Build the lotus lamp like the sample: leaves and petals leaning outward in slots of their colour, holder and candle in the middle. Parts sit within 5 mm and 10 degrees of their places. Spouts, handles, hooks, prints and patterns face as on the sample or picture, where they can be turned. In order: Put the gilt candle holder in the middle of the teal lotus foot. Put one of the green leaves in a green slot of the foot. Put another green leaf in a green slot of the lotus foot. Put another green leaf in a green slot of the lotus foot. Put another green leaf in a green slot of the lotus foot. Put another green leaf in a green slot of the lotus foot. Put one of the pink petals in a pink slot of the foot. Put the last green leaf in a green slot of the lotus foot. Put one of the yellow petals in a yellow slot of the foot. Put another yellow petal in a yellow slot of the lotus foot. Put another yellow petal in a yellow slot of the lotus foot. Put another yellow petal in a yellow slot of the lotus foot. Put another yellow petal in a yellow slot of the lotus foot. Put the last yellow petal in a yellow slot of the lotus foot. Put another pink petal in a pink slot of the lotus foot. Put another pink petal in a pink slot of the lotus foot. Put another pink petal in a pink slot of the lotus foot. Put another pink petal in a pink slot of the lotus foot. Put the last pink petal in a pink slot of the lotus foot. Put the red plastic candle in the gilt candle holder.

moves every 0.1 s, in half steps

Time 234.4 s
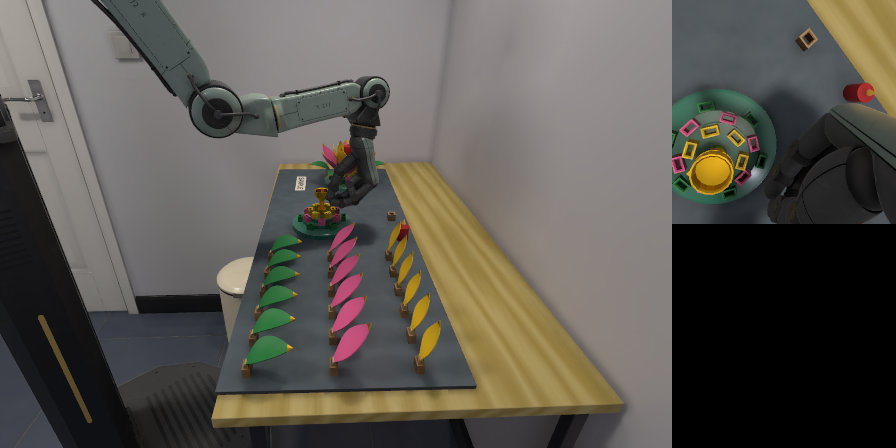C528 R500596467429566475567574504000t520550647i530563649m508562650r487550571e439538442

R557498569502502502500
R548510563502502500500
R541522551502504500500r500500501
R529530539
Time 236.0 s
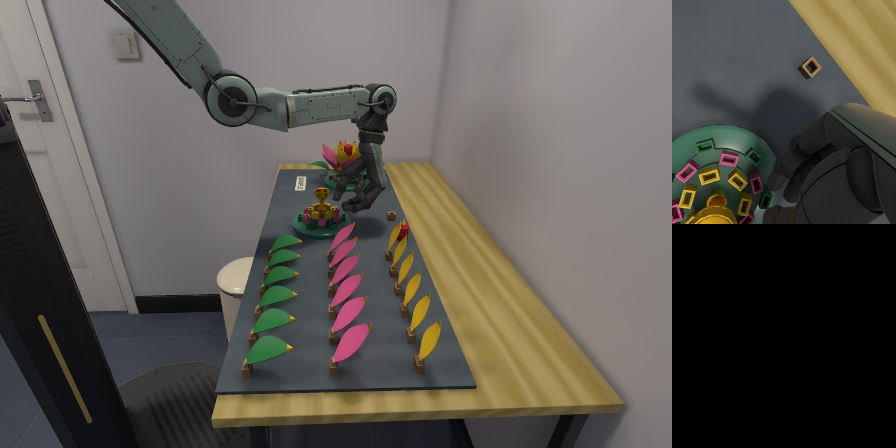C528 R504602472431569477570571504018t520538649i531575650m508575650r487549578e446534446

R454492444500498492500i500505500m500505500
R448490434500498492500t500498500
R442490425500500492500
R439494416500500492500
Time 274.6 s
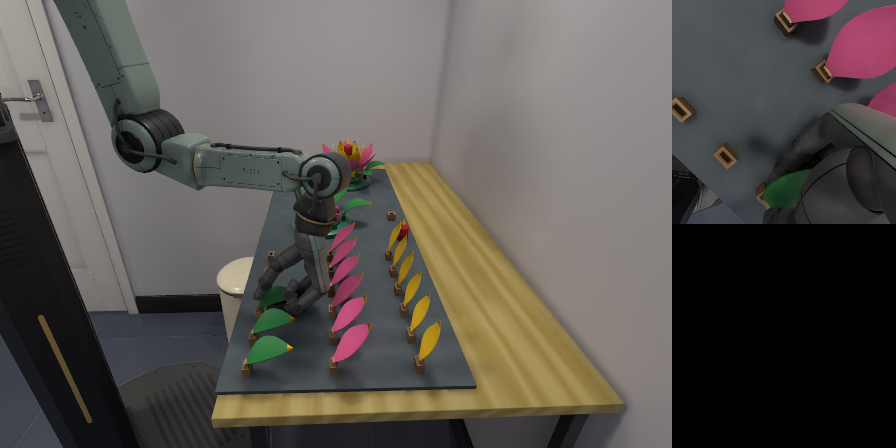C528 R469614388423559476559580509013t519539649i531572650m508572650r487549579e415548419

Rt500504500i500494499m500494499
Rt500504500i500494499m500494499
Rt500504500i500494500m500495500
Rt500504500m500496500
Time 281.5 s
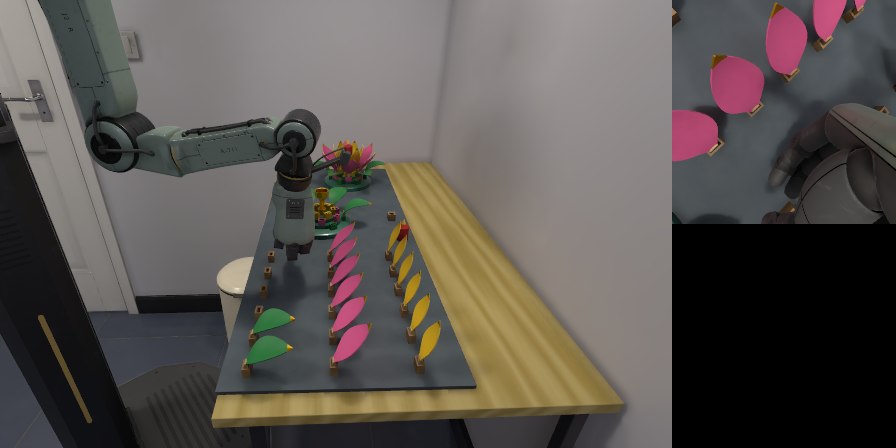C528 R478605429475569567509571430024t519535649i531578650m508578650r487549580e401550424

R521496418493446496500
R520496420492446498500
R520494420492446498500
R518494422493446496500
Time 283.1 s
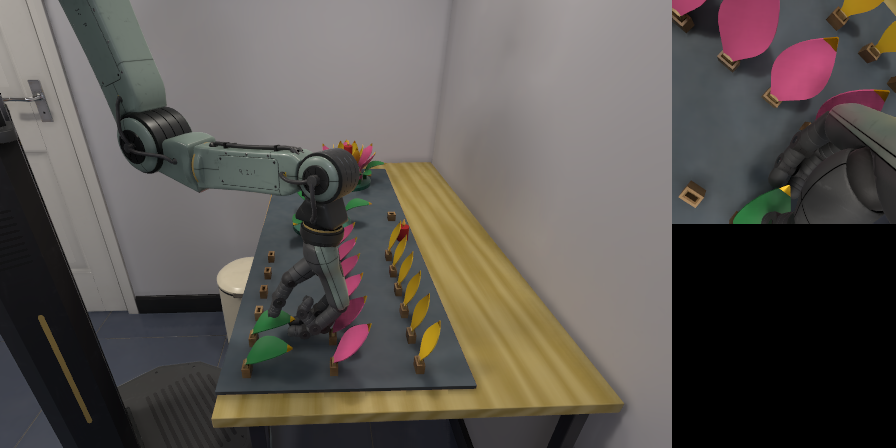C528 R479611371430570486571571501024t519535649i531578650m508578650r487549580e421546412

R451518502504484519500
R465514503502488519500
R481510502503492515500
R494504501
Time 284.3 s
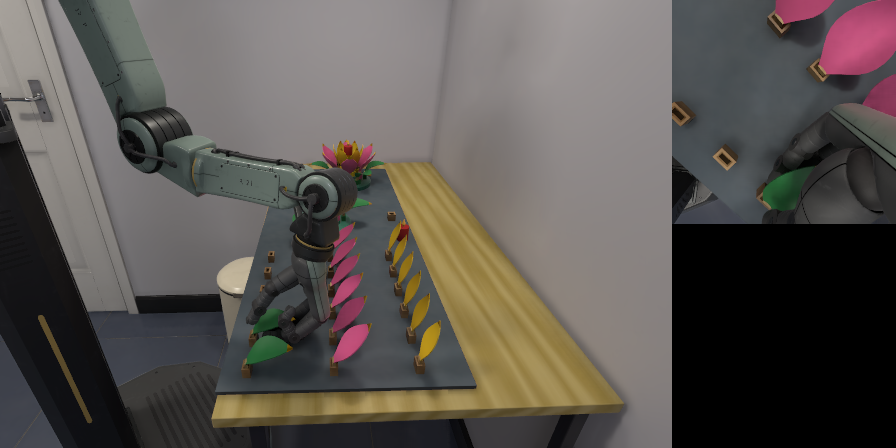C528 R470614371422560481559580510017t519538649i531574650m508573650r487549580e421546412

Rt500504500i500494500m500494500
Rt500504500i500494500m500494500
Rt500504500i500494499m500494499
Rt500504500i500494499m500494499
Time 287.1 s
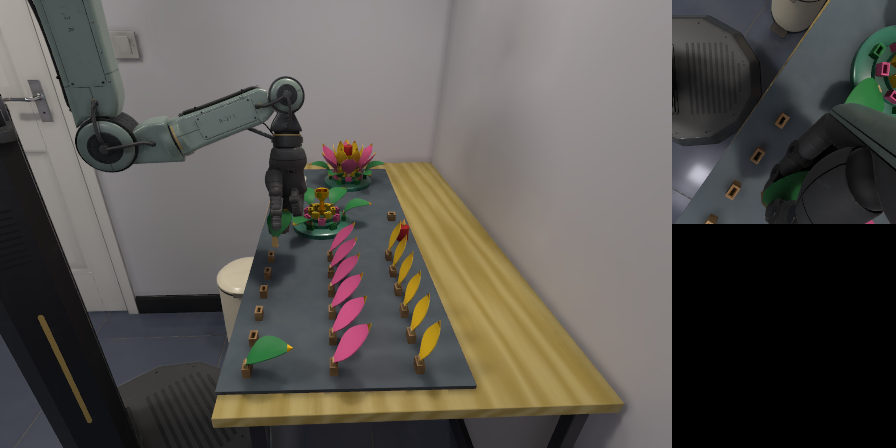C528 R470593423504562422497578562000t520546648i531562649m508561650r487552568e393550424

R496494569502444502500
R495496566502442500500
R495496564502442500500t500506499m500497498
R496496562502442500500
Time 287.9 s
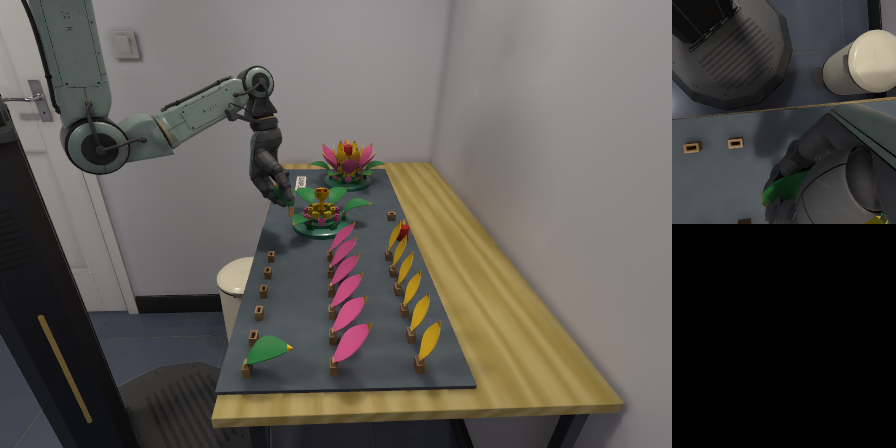C528 R471591453563562453450578537000t520546648i531563649m508562649r487552568e389550419

R498500559504442501500
R499506557502444500500
R499510557502444500500
R497520555502444500500
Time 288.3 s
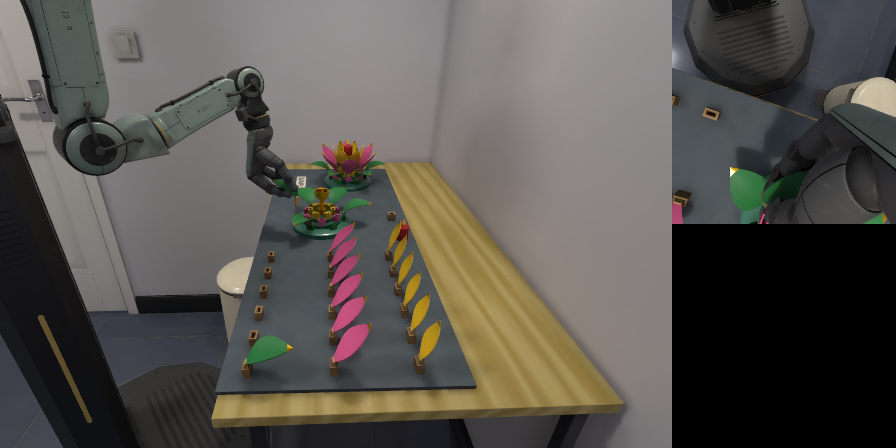C528 R471592467576563485439578514000t520546648i531563649m508562649r487552568e388550417

R498528551502446500500
R497536544502454502500
R497540534502464502500
R498538520502478500500
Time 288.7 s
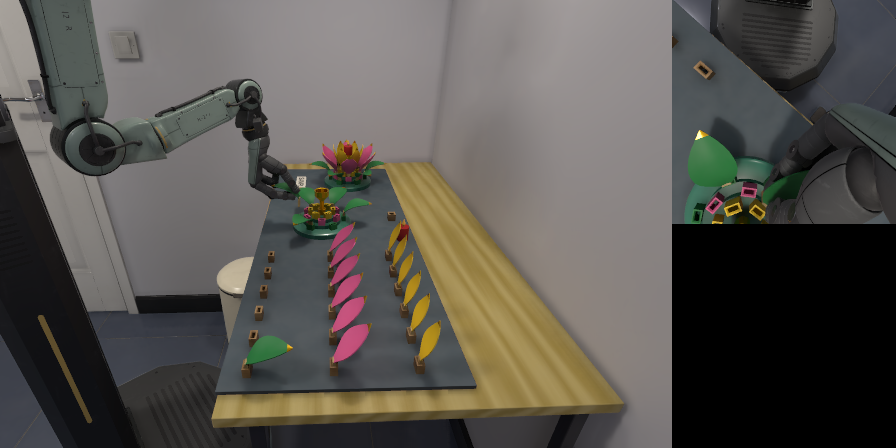C528 R470599478576564512437577492000t520546648i531563649m508562649r487552568e388549416

R498532508502490500500
R500520502502496500500
hold
hold
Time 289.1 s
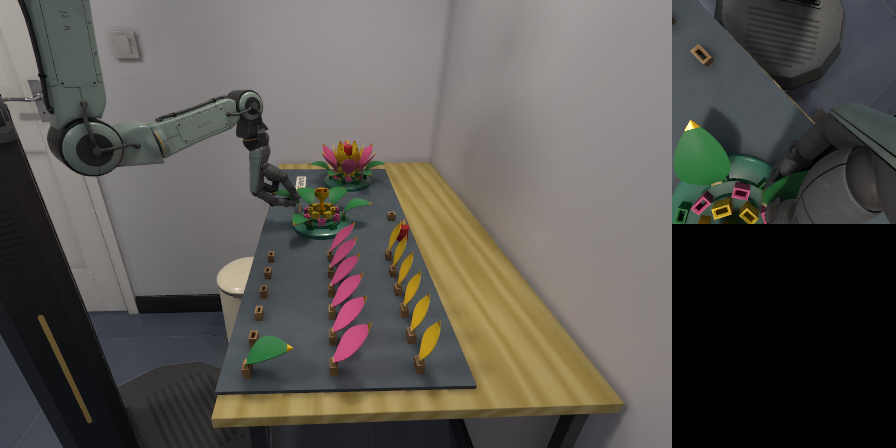C528 R470604480576563517437577490000t520546648i531563649m508562649r487552568e387549416

hold
R500506498504498501500
R500512498506496501500
R500514498504496503500
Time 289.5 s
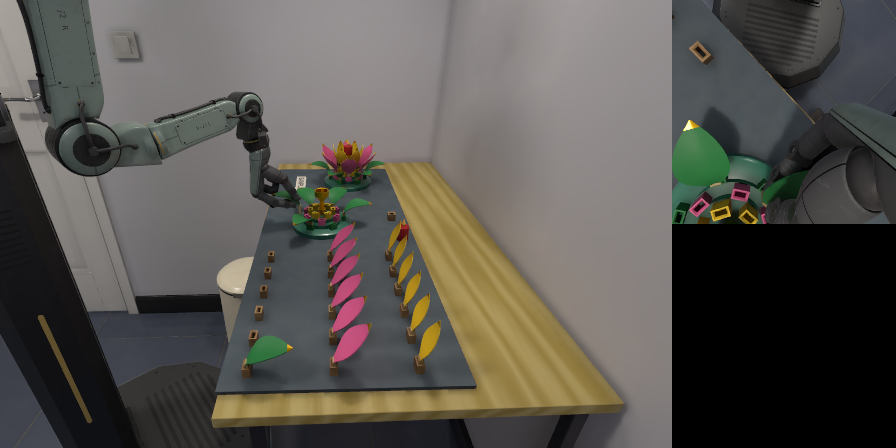C528 R470605479575563519437577491000t520546648i531563649m508562649r487552568e386549415

R500514500
R500516500
R500516500
R500514500
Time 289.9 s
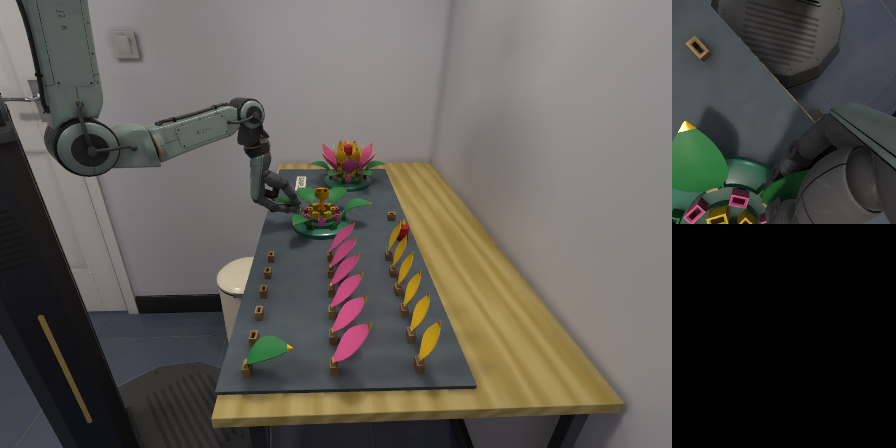C528 R470609479574564520437577491000t520546648i531563649m508562649r487552568e386549415

R500510500
hold
hold
hold
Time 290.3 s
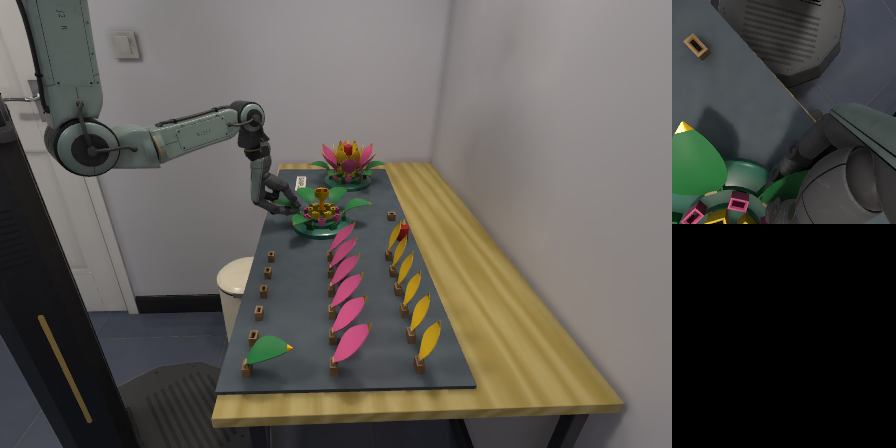C528 R470610479574564520437577491000t520546648i531563649m508562649r487552568e386549415

R498500500t500503499i500499500m500498499
Rt499500500i500500501m500499500
Rt500499500i500501500m500501500
Rt500499500
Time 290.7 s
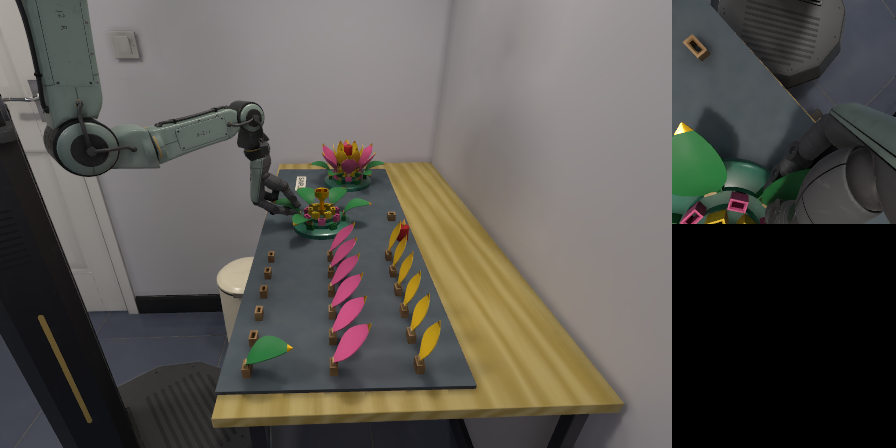C528 R470610479574564520437577491000t519544649i531563650m508563650r487552568e386549415

Rt500499500i500501499m500501500
Rt500499500i500502500m500502500
Rt500495500i500505500m500505500r500500501
R498500500t500492500i500510500m500511500r500498505
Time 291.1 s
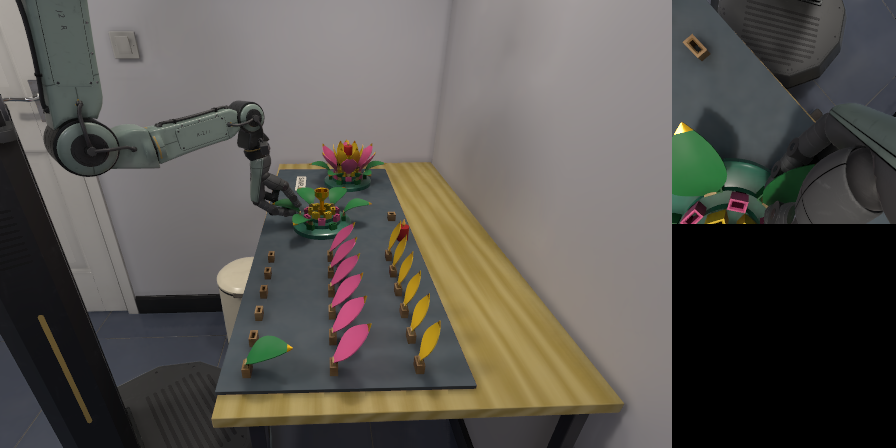C528 R470610479574564520437577491006t519541649i531567649m508567650r487551568e386549415

R490496500501506504500t500492500i500510500m500511500r500497508
R478492500500514508500t500496500r500497508
R465488499500522510500r500499506
R457486501498530510500r500500504
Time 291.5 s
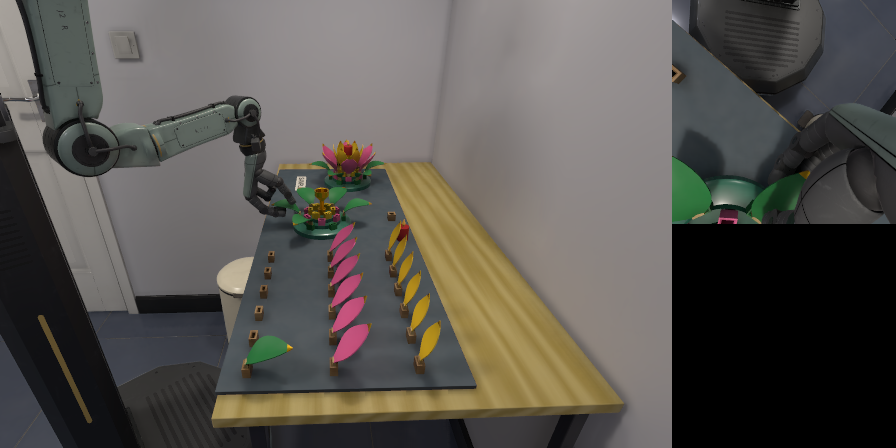C528 R464608479572568511431573499021t519536649i531576650m508576650r487548578e386549414

R452486505496534507500
R453486509497536505500
R459480510500538508500r500500501
R467472510502542509500
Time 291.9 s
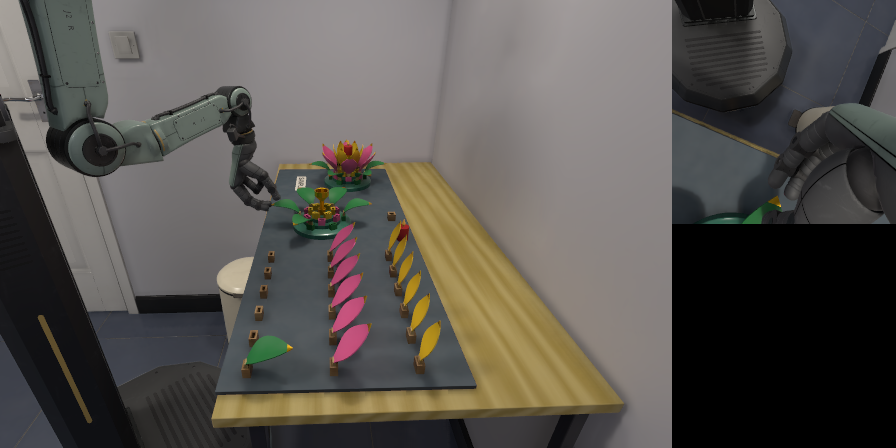C528 R454604480569572490430569518021t519536649i531576650m508576650r487548579e388549415

R484464507502550509500
R506460501503556507500
R526464491503558505500
R540472482501560504500
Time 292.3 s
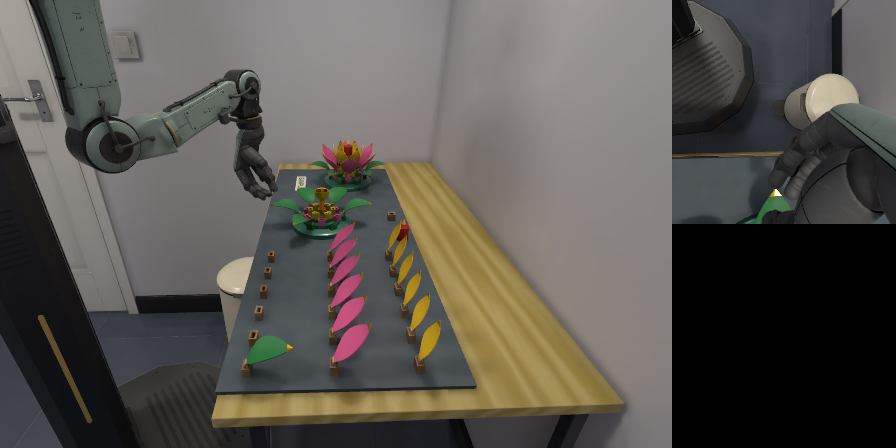C528 R456597478556575465441566548021t519536649i531576650m508576650r487548580e392550421

R548478477501560504500
R552480474502558502500
R555482472502558502500
R557482473502558502500
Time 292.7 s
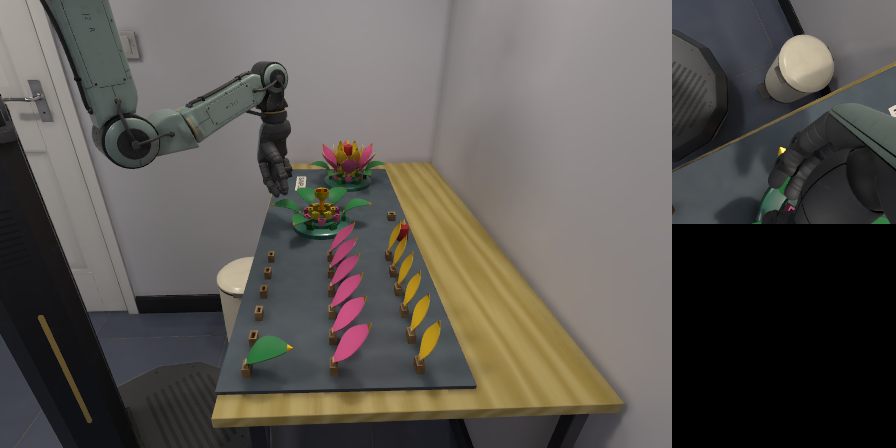C528 R467592471532577446467563570021t519536649i531576650m508576650r487548580e399550428

R557484473502556500500
R557486471502556500500
R557486469502556498500
R557490469502556498500
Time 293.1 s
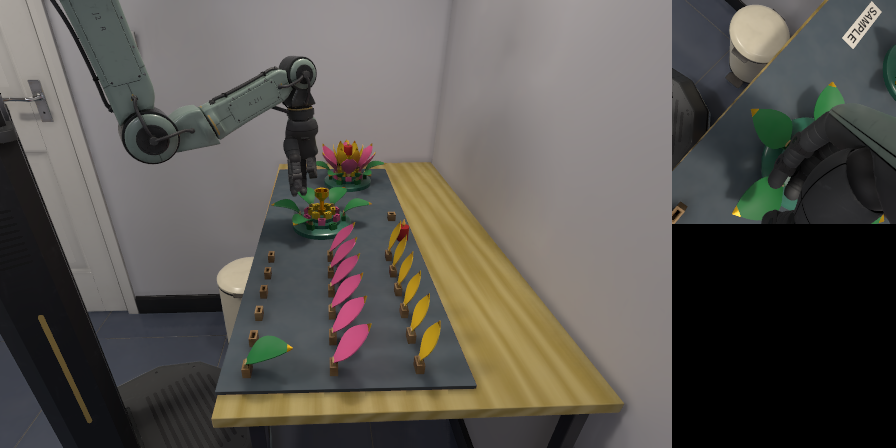C528 R478589464506579439499561579021t519536649i531576650m508576650r487548580e408549433

R557496473502556498500
R559502473503556496500
R560508475501554496500
R560514475501554496500
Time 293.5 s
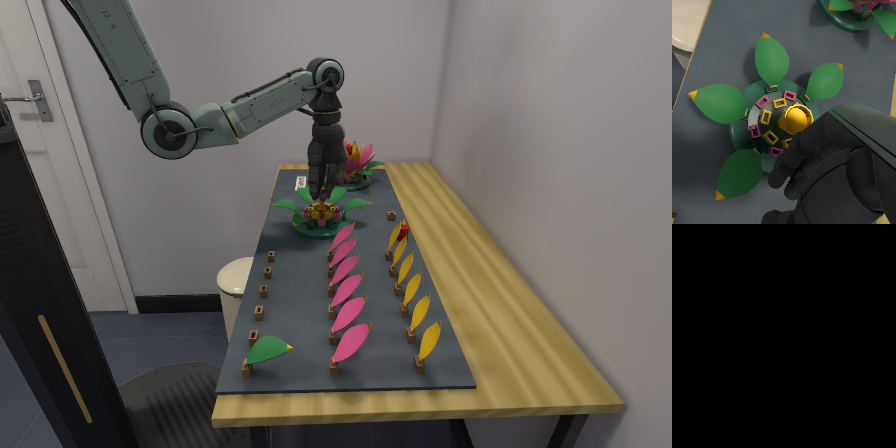C528 R490590458481580443533560573021t519536649i531576650m508576650r487548580e418547434

R560516475499554496500
R558516475499554496500
R559516473499554496500
R557518471499556496500
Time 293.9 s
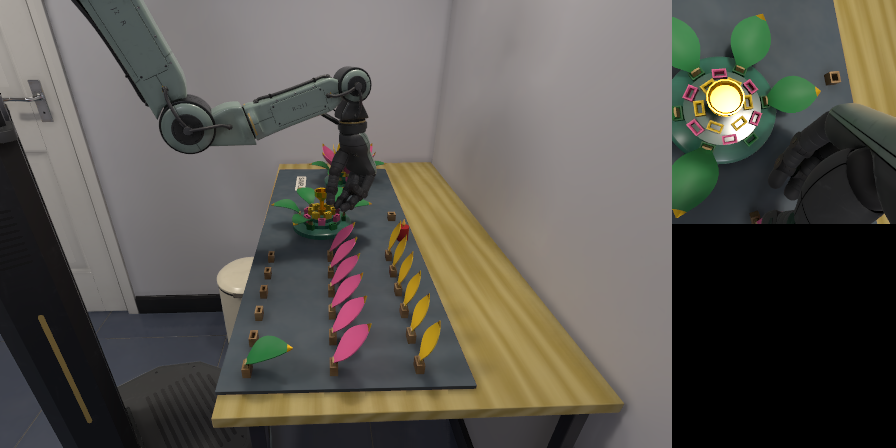C528 R502594453460580455561560551021t519536649i531576650m508576650r487548580e428544435

R553518470499556496500
R546520464499554496500
R531524457498552498500
R516526450498548498500
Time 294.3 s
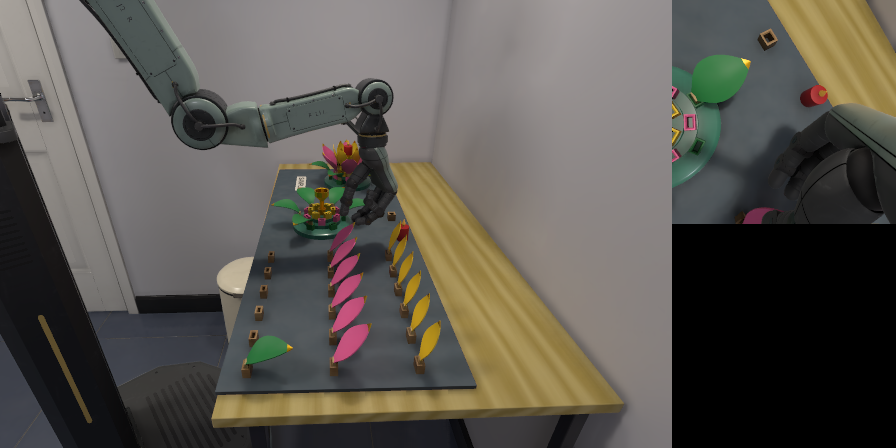C528 R510599445446580474577560521021t519536649i531576650m508576650r487548580e435542433

R499528453500540500500
R488530461500528500500
R482530476500516500500
R482528488
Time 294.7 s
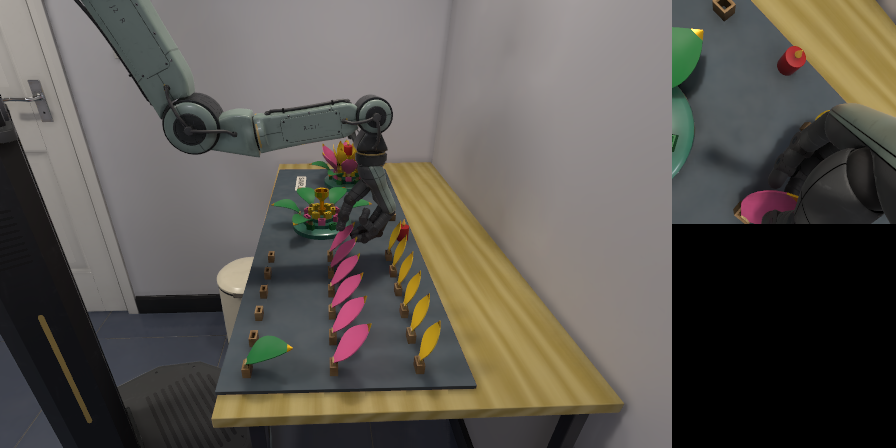C528 R508605438441580486580560506021t519536649i531576650m508576650r487548580e433543429

R489518496
hold
hold
R500500500502500500500
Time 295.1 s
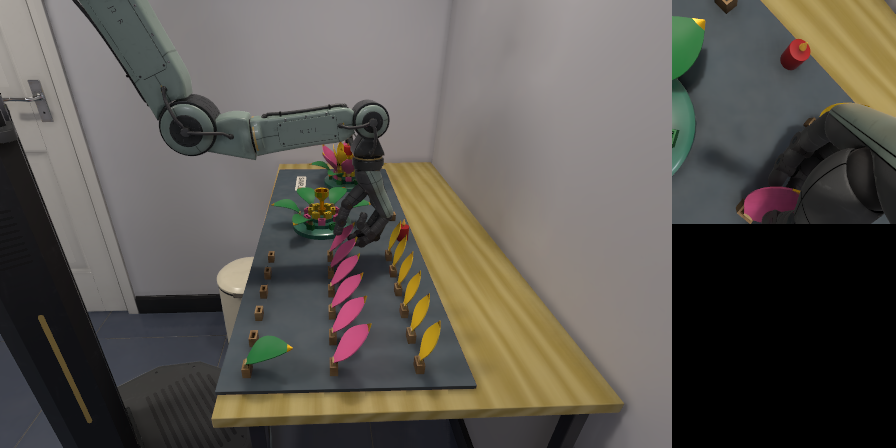C528 R507607438441580485580560507021t519536649i531576650m508576650r487548580e432543429

hold
Rt500503500i500498500m500497500
Rt500505500i500496500m500495500
Rt500505500m500495500
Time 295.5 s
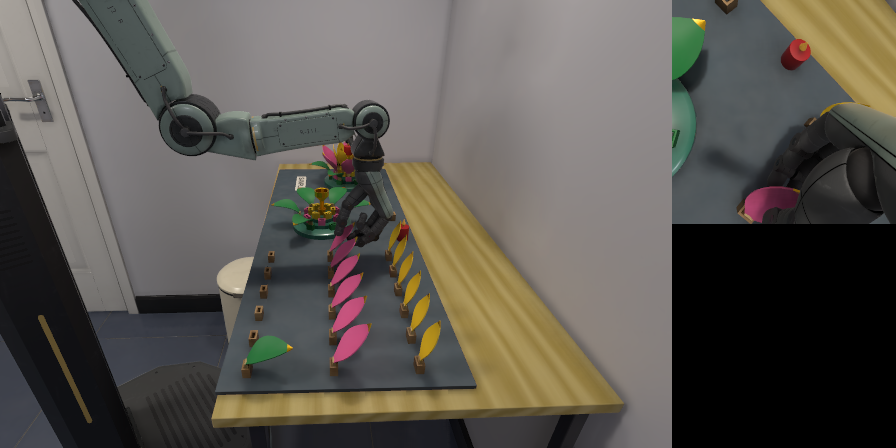C528 R507607438441580486580560507015t519539649i531573650m508573650r487548580e432543429

Rt500505500i500496500m500495500
Rt500505500i500496500m500495500
Rt500504500i500496500m500495500
Rt500505500i500496500m500495500
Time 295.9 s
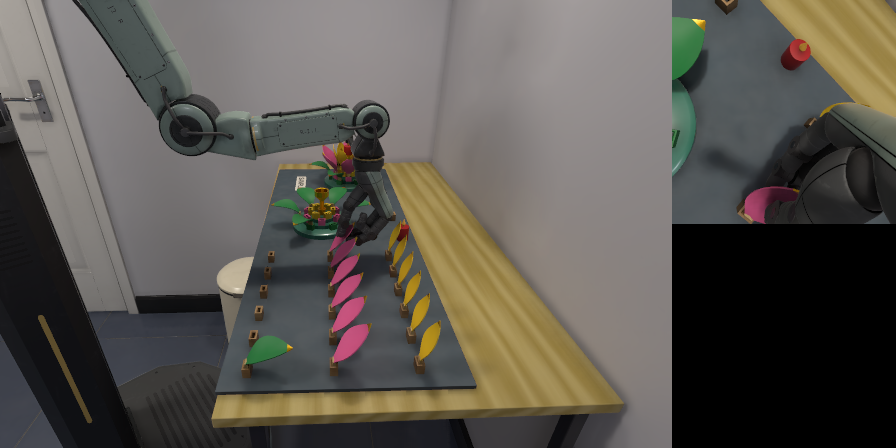C528 R507607438441580486580560507004t520545649i531568650m508567650r487548580e432543429

Rt500505500i500496500m500495500
Rt500505500i500496500m500496500
Rt500500499i500495500m500500499
Rt500503499i499500500m500498499
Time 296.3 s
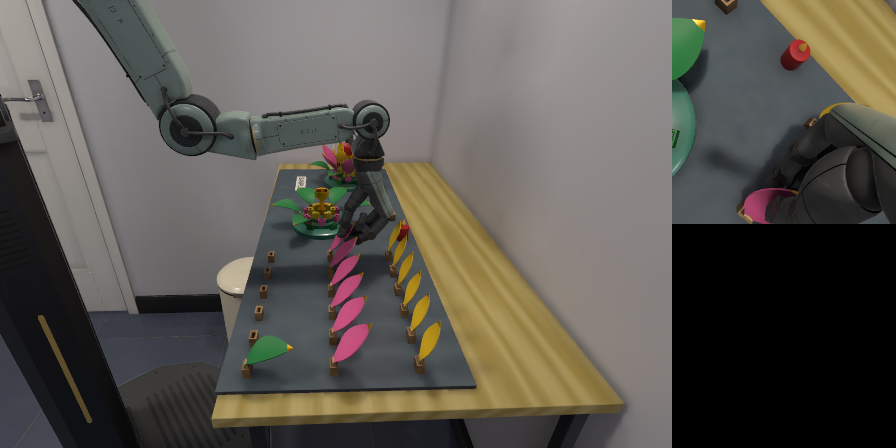C528 R507607438441580486580560507000t520546649i531564650m508564650r487548580e432543429

Rt500508497i499499499m500496498r500500497
R500496500r500500496
R500490500i500498499
R500486500r500500497
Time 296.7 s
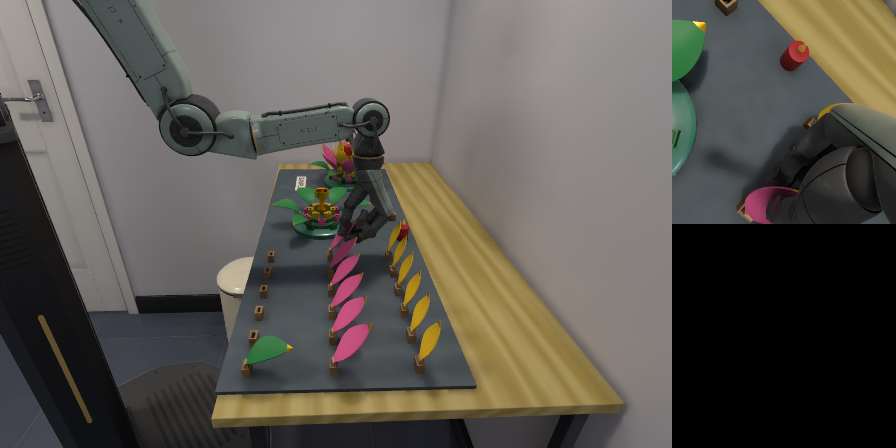C528 R507606438441580486580560507000t520548649i531565650m509564650r487548576e432543429

R502484500r500500497
R502486500r500500497
Rr500501497
Rt501507498i499497499m499496498r500501497
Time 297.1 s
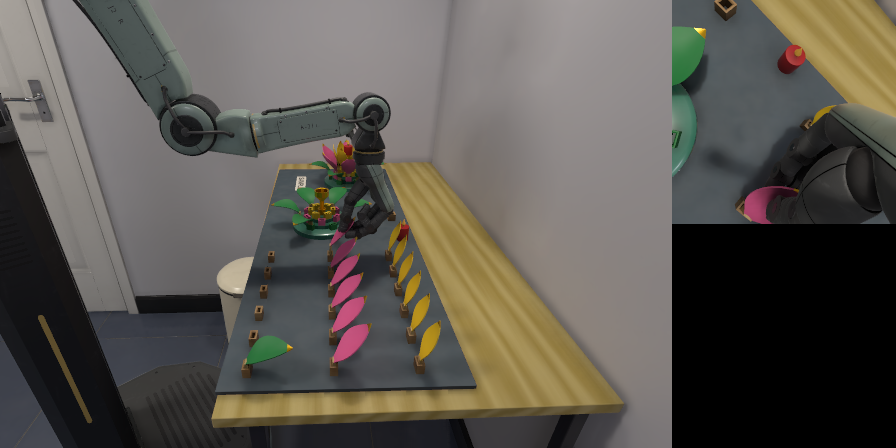C528 R507604438441580486580560507000t520548648i531565650m509564650r487549572e432543429

Rr500501497
Rr500501497
R500494502
R500478502
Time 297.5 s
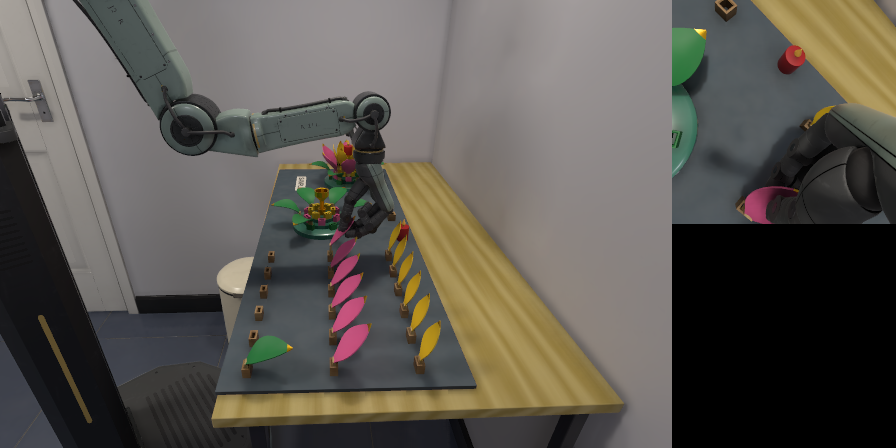C528 R507603438441580486580560507000t520548649i531565650m508564650r487550569e432543429

R500464508500498500500r500501499
R501458527500492500500
R502458551500486498500
R505464578500478498500
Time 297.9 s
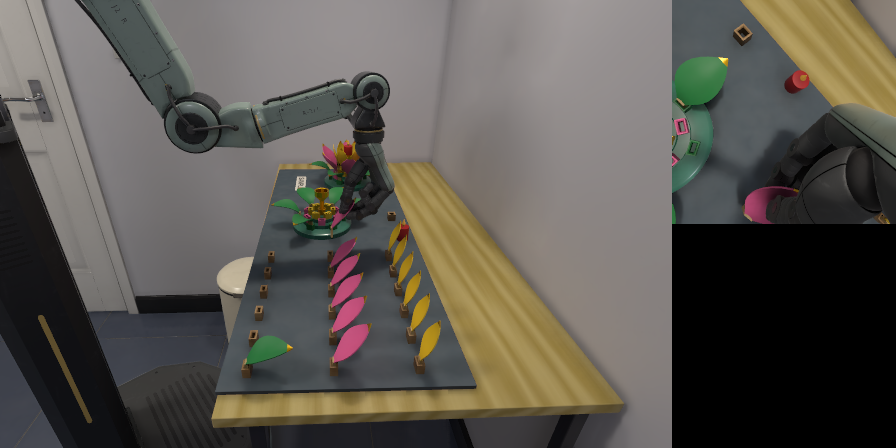C528 R507594446444581482580559514000t520548649i531565650m508564650r487551568e433543431

R505474597500474498500
R506482601500472498500
R504486601500472498500
R504488603502474498500
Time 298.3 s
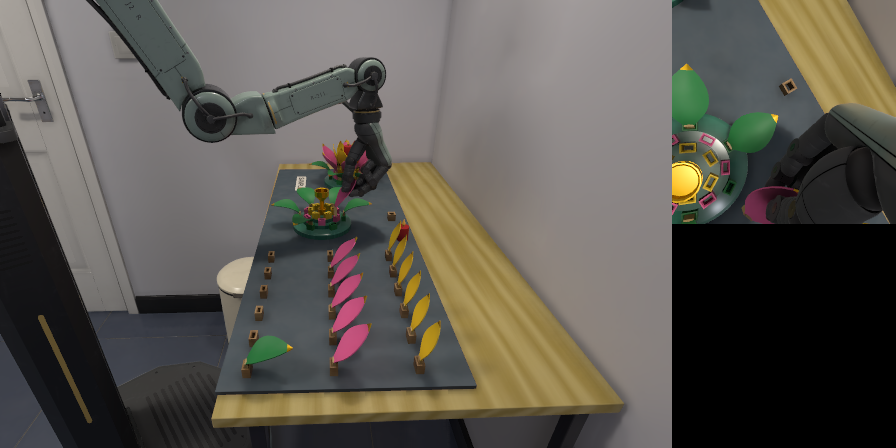C528 R509590468450581470576558530000t520548649i531565650m508564650r487551568e437540440

R502492600503474496500
R499496594503476496500
R495504583504478499500
R495514564504484501500
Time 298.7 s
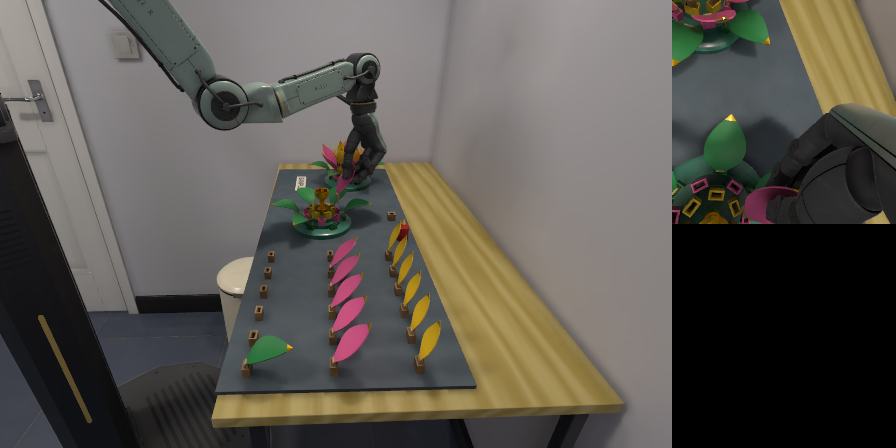C528 R509590487457582463570556544000t520548649i531565650m508564650r487551568e440537449

R495522546502490500500
R497526526502494500500
R500522510
R500510502
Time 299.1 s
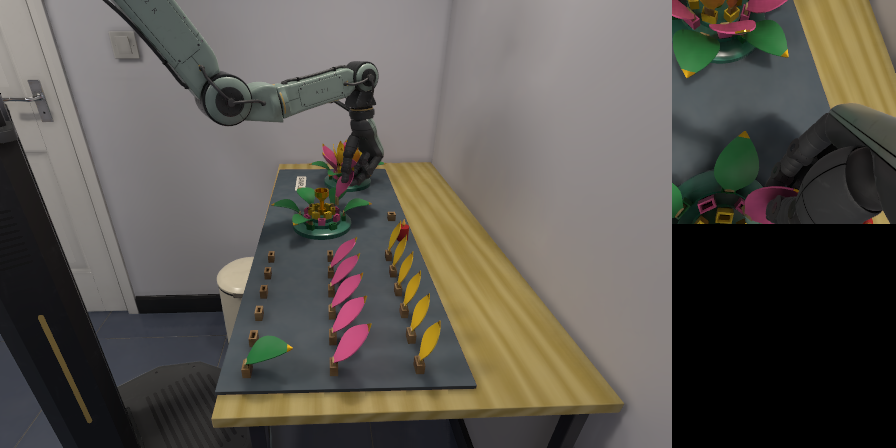C528 R508595492458582461568557547000t520548649i531565650m508564650r487551568e441535452

hold
hold
R500506500500498502500
R500512500499496506500
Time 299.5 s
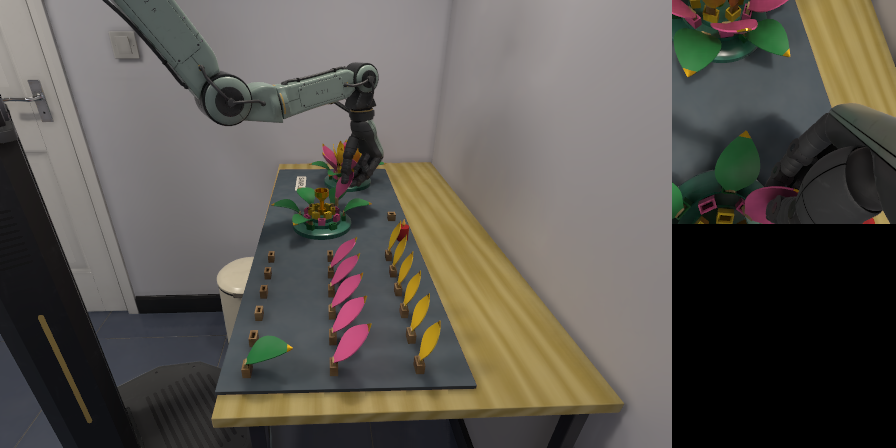C528 R508596492458582461567557548000t520548649i531565650m508564650r487551568e441535452

R500516500
R500516500
R498516498t500507498r500501499
R498514500
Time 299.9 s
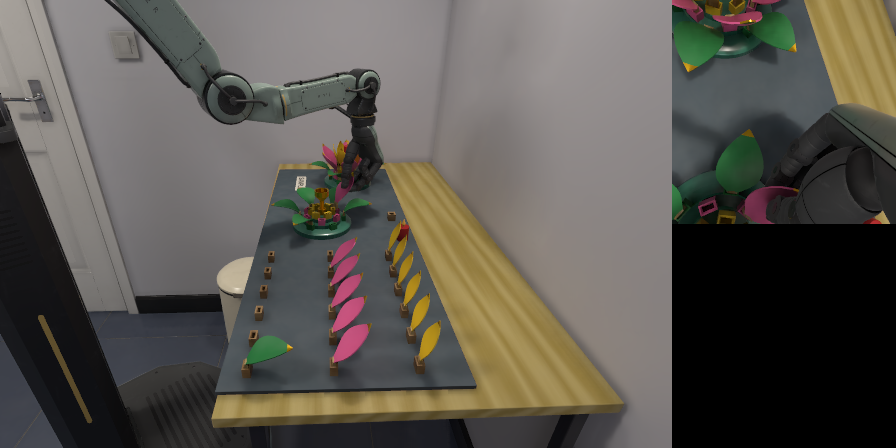C528 R508599492457581460566558548000t520548649i531565650m508564650r487552567e442534453

R500514500
R500510500
hold
R500502500
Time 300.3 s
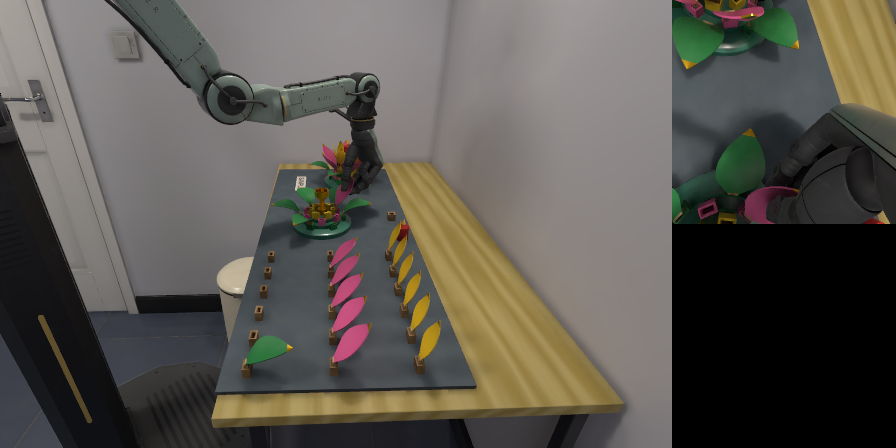C528 R508601492457581460566558548000t519548649i531565650m508564650r487552567e442534452

R500500500
hold
Rt500505498i500498499m500497499
R502500500t500502500i500499500m500499500
R504500503t500499500i500501500m500501500
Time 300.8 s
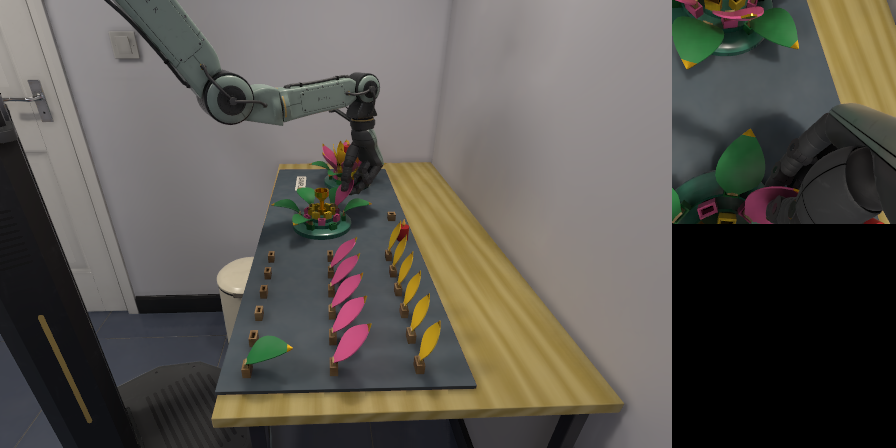C528 R508601492457581461566558548000t519547649i531565650m508564650r487552567e442534452

hold
Rt500499500i500501500m500501500
Ri500502500m500501500
Rt500497500i500503500m500503500
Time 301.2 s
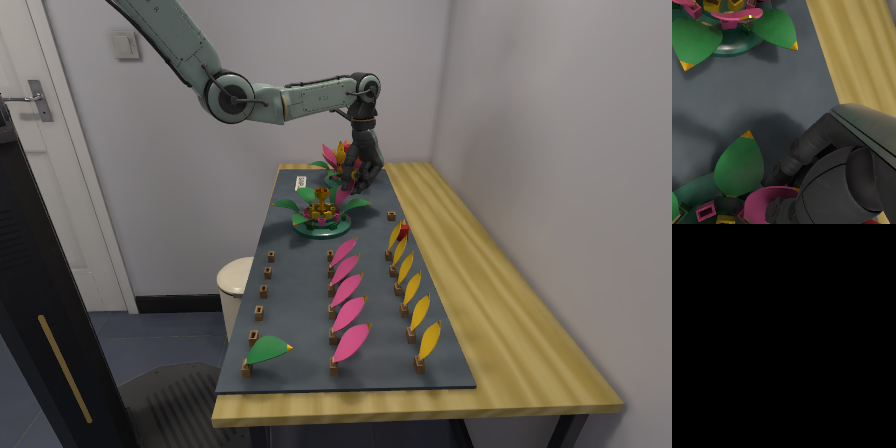C528 R509601492457581461566558548001t519546649i531567650m508565650r487552567e443534453

Rt500494500i500507500m500508500r500498504
R502498500t500491500i500509500m500510500r500497507
R508490500496500501500t500491500i500508500m500509500r500497508
R517482495494502501500r500499507
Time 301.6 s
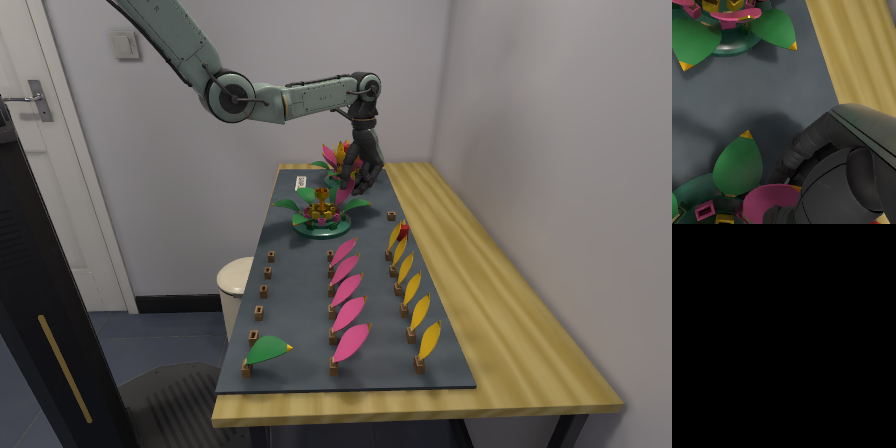C528 R509600492457580459565559547019t519537649i531576650m508575650r487549574e444533453

R526482483496506501500r500499505
R528484463496508499500r500500504
R521486437496510499500
R513488417496510497500
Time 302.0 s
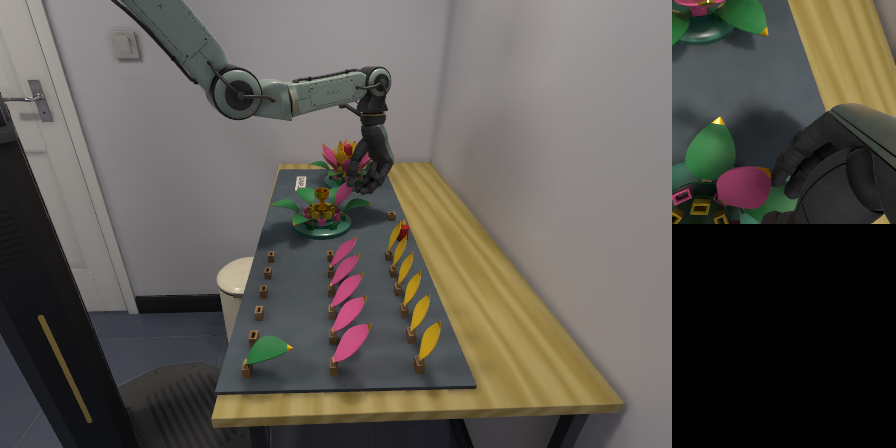C528 R514596484454579460568560541024t519535649i531578650m508577650r487549579e446532451

R495488403498508498500
R479486400498508498500
R472486398498508498500
R468488398498508500500
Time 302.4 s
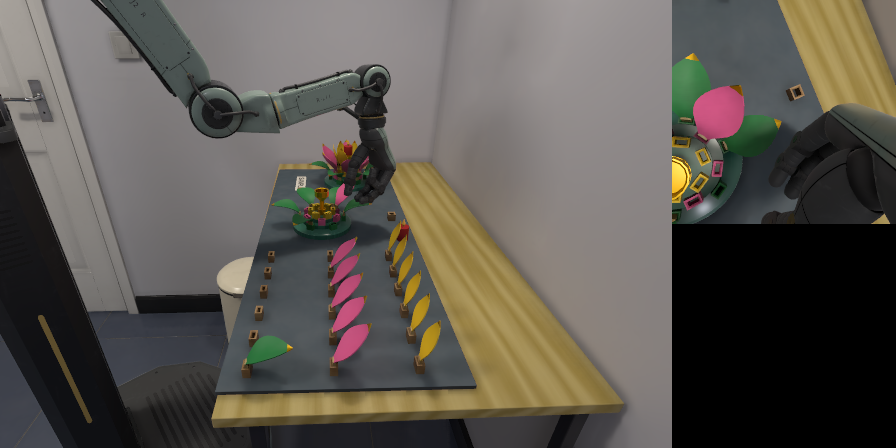C528 R511593463454580462572559537024t519535649i531578650m508577650r487549580e438539440

R465490399498508500500
R465490399496508499500
R463490399496508499500
R463492399498508500500
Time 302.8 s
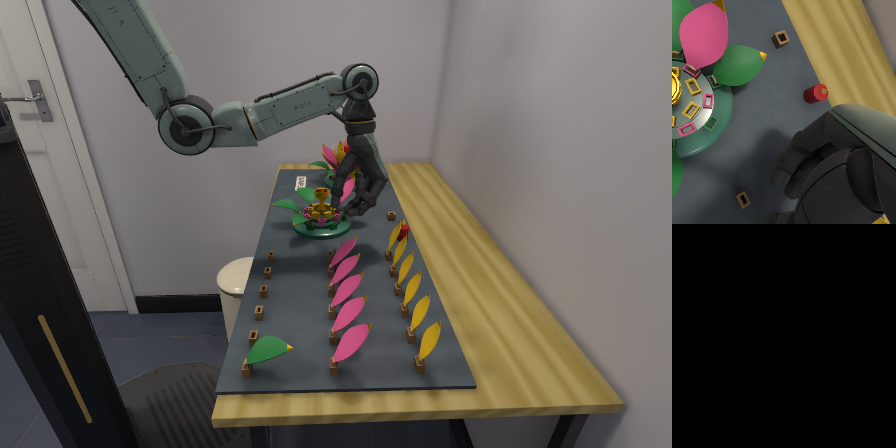C528 R504591440453581465576558531024t519535649i531578650m508577650r487549580e428545431

R465494399498508500500
R467496400496508499500
R470502398496508501500
R474506397496508501500
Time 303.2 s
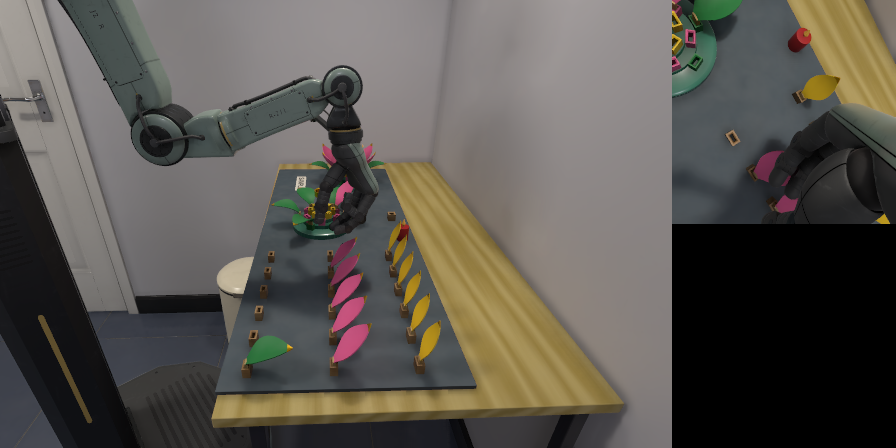C528 R496590418451581467578557526024t519535649i531578650m508577650r487549580e419547425

R476512395496508501500
R478516396498508502500
R480520398497508504500
R482520396495508503500
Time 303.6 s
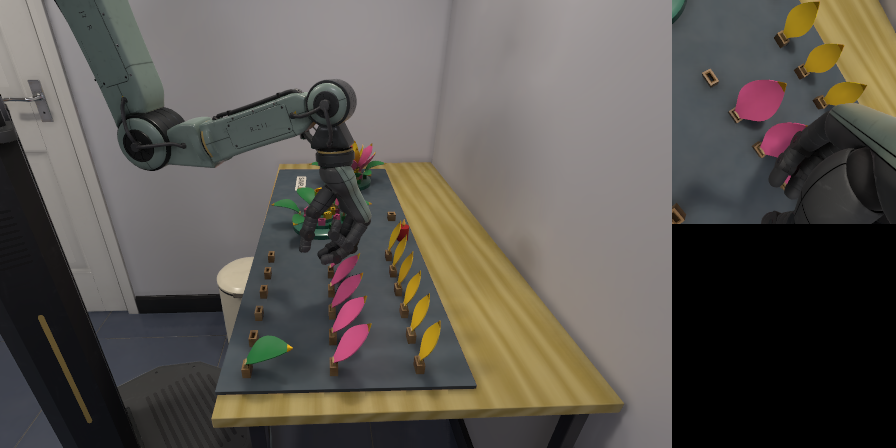C528 R491594395448580470579558520024t519535649i531578650m508577650r487549580e417548420

R482522396495508503500
R482524396497508504500
R484528399497508504500
R487532403497508504500
